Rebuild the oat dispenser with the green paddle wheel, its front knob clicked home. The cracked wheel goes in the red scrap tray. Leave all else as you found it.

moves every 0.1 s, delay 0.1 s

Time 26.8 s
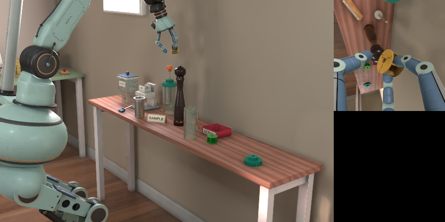C515 R510565772537593505592463511032t500458647i515507647m487504646e421495714

R541504465500508499500
R542508466499508500500
R541513467499509500500
R538518468500509499500
R535524468500509499500
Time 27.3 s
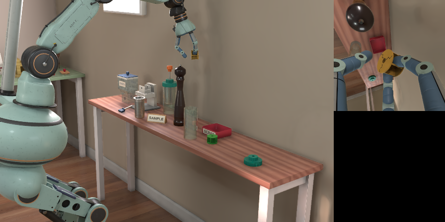C515 R532570753537593498593463496032t500458647i515507647m487504646e433502711

R532530470500509499500
R527537473500509499500
R522543475500510500500
R515546480500509500500
R511551483499508499500
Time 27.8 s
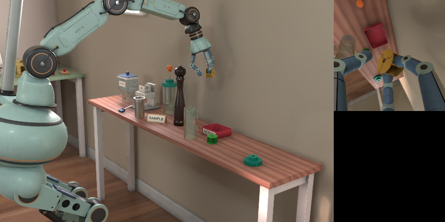C515 R548589737536593492591463479032t500458647i515507647m487504646e446514709

R507552486499508499500
R505552487500508499500
R504553487500508500500
R505550489500508500500
R504542491500506500500
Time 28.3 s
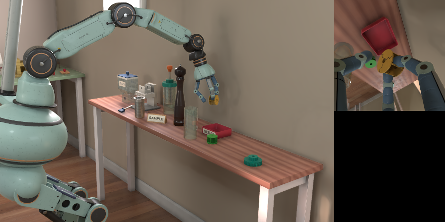C515 R551618729534593486586463466032t500458647i515507647m487504646e454526710

R502531493500504500500
R501516496500502499500
R500505498500501499500
hold
hold
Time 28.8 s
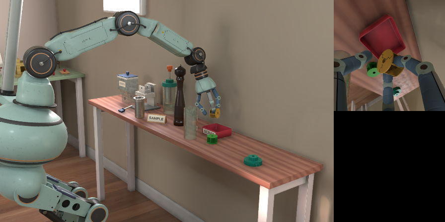C515 R552630727534593484584462461032t500458647i515507647m487504646e457534710

R506509499
R510520498
R511527497
R509528497
R505525499
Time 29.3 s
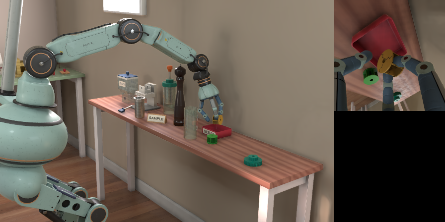C515 R556639726534593484584463461032t500458647i515507647m487504646e460542710

R501522500
R500516500
R500510500
R500505500
hold
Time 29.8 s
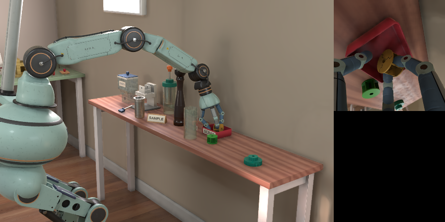C515 R557648725534593484584462461032t500458647i515507647m487504646e462551710

hold
hold
Ri508504499m493504499
Ri507504499
Ri507504499m493504499
Ri509505500m493504499
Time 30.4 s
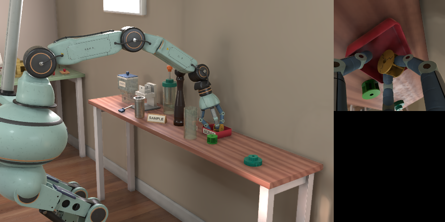C515 R557648726534593484584462461038t500458647i519509646m483506645e463551710

Ri511507501m490507501
Ri511508501m489509502
Rm488509502
Rm492506501
Rm496503501
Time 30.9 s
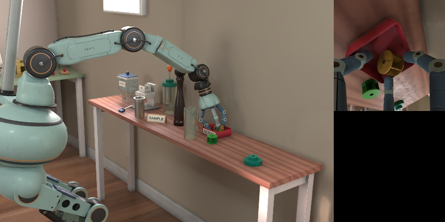C515 R557648726534593484584462461059t500458647i533518646m470516646e463551710

hold
Ri500501500
hold
R500498500t500499500i503502500m498502500
R500488500
R500477500
R498473496503503501500
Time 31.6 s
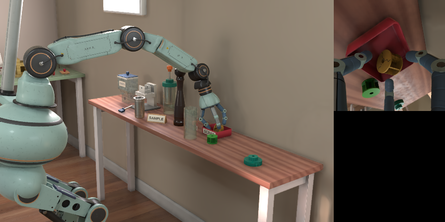C515 R557646726534593484584462461067t500458647i536521646m465520647e462549710

R497475491507508503500
R496484486513515505500
R495493482518521507500
R494498480520523507500
R494499479520523507500
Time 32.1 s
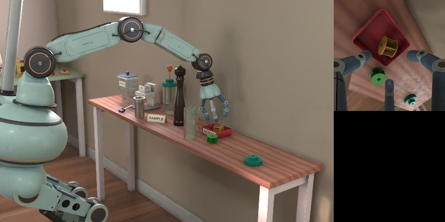C515 R555636720526597496575477438068t500457647i537521646m464521647e462540703

R493500478520523507500
R492501479520523507500
R492500478520523508500
R493500478520523508500
R492501478520523507500
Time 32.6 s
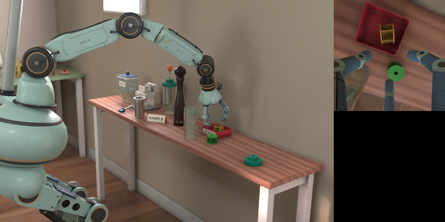C515 R550636709517596524541515410068t500457647i537521646m464521647e463535690

R492501479520523507500
R492501480520523507500
R492501479520523507500
R492501480520522507500
R492501481519521507500
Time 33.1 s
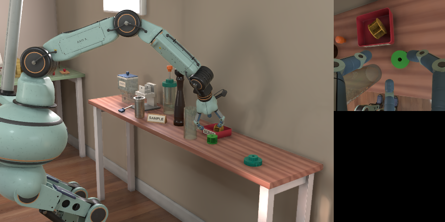C515 R546636698522584550496552415068t500457647i537521646m464521647e463532677

R494501484515518505500
R495501487512514504500
R497501493507508503500
R499500498503503501500
hold
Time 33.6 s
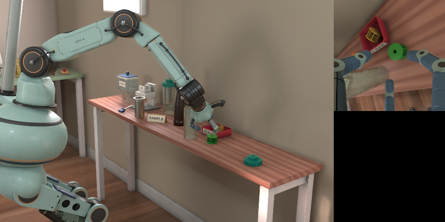C515 R543636691532571563468570437068t500457647i537521646m464521647e463532669

hold
R505508505
R509517511
R511521513
R510519513
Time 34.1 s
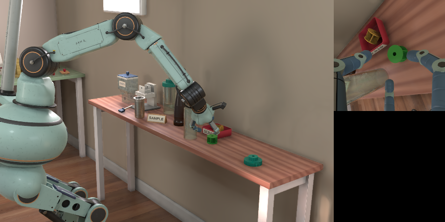C515 R545639693532571563468571437068t500457647i537521646m464521647e464536669

R508517512
R507515512
R506515511
R505512509
R503507506
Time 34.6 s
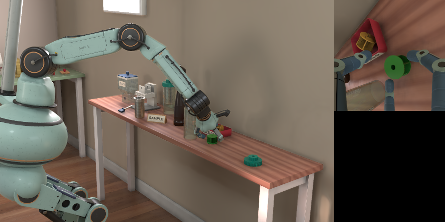C515 R550649699532571563468571437068t500457647i537521646m464521647e467545672

hold
hold
hold
hold
Rt500486500i491495500m508495500
Ri493496503m507496503
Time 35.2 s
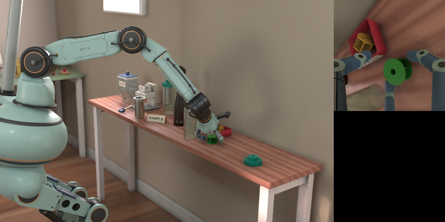C515 R551650701532570563468571437068t500457647i537521646m464521647e468547673

Ri493496503m507496503
Ri493496502m508495502
Ri490494500m511494499
Ri489494499m512493498
Ri488493498m512493497
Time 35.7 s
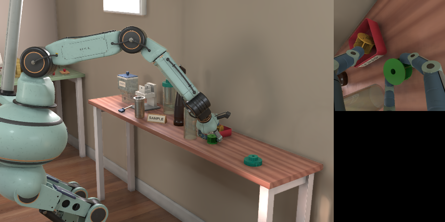C515 R551650701533570563468571437057t500444647i524514649m477513649e468547673

Ri488494498m510494498
Ri487494497m512494497
Ri487495496m513495496
Rm514497496
Ri488498496
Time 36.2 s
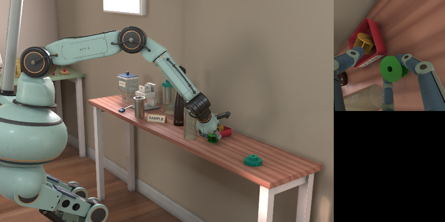C515 R551650701532570563468571437048t500444647i519507649m482507649e468547673

R500498500
R499488498
R498477496
R495468495498499500500
R492464494495497500500
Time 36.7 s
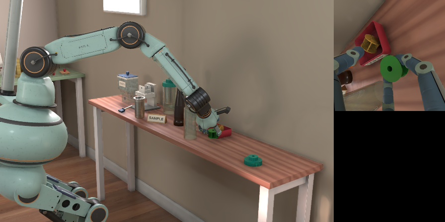C515 R550643700533571563468571437048t500444647i519507649m482507649e467543673

R488458494491494500500
R484454493487491500500
R480451494484490499500
R478452497483489498500
R474456506482487498500
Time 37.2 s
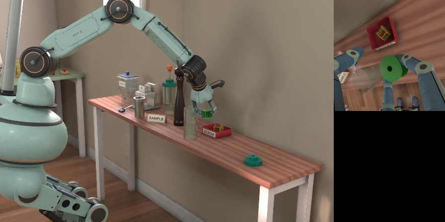C515 R541620696527583550479555419048t500444647i519507649m482507649e457520676

R469461515480484499500
R465470525480481499500
R465479532481480499500
R464486537482479500500
R465492539484479499500
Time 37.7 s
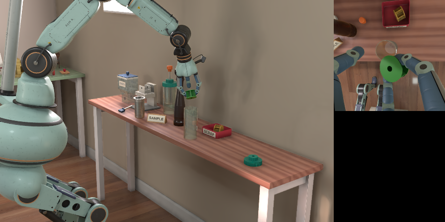C515 R523603707518595525510523403048t500444647i519507649m482507649e439500688

R465496542485478498500
R465499542486478498500
R465500543487478498500
R467500542488478497500
R468501543489477495500
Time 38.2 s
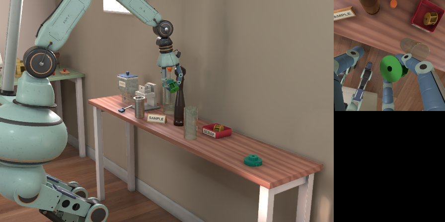C515 R504602730516599504549495413048t500444647i519507649m482507649e427493700

R469502545490475494500
R470502546491475494500
R472503546491475493500
R475504546492476492500
R476505548494476492500
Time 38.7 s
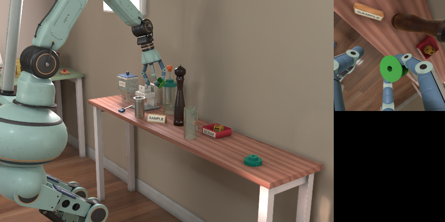C515 R488603755529595495580473447048t500444647i519507649m482507649e419492710

R478506549495476491500
R480507549496476491500
R483507550497477490500
R485508550498479490500
R485508550498480490500
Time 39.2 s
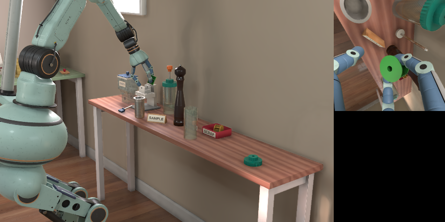C515 R478606783547588504588454489048t500444647i519507649m482507649e414495722

R486508550499480490500
R487509550500480490500
R487509550501480490500
R487509550501481490500
R487509550502482491500
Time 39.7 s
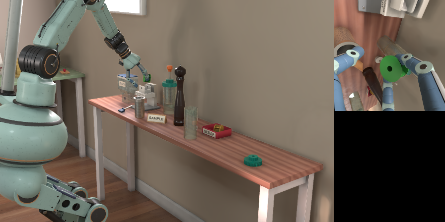C515 R471611811558579522576438521048t500444647i519507649m482506649e412504735

R488508548503483491500
R489507544503484491500
R492506534502488493500
R495504525502492496500
R498502512501496498500
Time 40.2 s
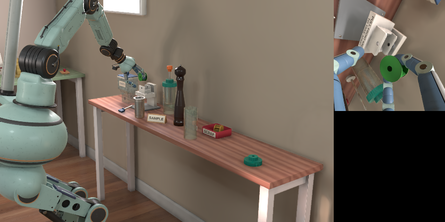C515 R465614835561569540557427538048t500444647i519507649m482506649e409514746

hold
hold
hold
hold
R505508503501499499500
R509516506501498499500
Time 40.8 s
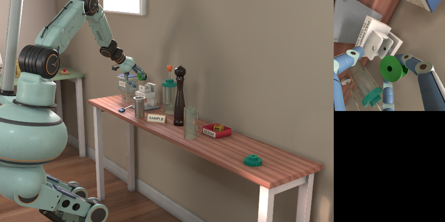C515 R465615837561568542556426538048t500444647i519507649m482506649e409516747

R507517505
R503514502
R501513500
R500513500
R500512500
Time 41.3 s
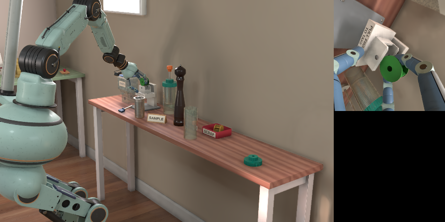C515 R467623838560567543554426539048t500444647i519507649m482506649e412522750

R500511500
R500511500
R500510500
R500507499
hold
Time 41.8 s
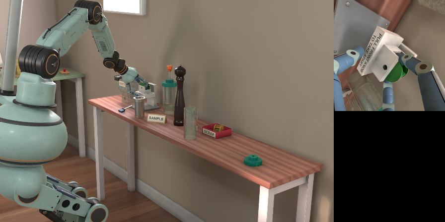C515 R467629839560567543554426539048t500444647i519507649m482506649e412526752

R500500500
hold
Rt500489500i508505500m493504500
Rt500495502i513507502m488507502
Rt500495502i518510504m483510504
Rt500496501i518509503m482510503
